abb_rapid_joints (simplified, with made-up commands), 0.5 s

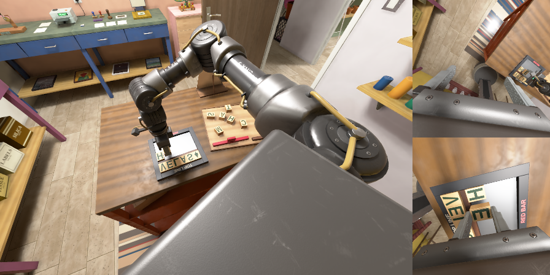R joints 94 22 -115 102 -66 0 -81, 488 -175 926, 0 0 -100, 94 -34 0, 42. L joints 137 6 -143 62 -79 61 128, 583 238 1314, 1 0 -100, 0 -100 0, 110. Torso joints 799. Base. Head -43 53. Camera 88 -51 1491, 45 -41 -79, -68 -73 -1
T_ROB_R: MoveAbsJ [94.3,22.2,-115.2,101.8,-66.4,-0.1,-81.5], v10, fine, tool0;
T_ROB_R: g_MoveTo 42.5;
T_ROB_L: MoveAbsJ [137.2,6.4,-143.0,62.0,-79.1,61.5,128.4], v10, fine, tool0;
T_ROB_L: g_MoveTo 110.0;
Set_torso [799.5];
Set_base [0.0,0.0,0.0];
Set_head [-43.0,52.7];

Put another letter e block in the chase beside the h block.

T_ROB_R: MoveAbsJ [92.1,21.6,-115.8,100.2,-65.2,-1.7,-82.4], v40, fine, tool0;
T_ROB_R: g_MoveTo 34.6;
T_ROB_L: MoveAbsJ [137.3,6.4,-143.0,62.1,-79.1,61.5,128.4], v10, fine, tool0;
Set_base [0.0,-0.1,0.0];
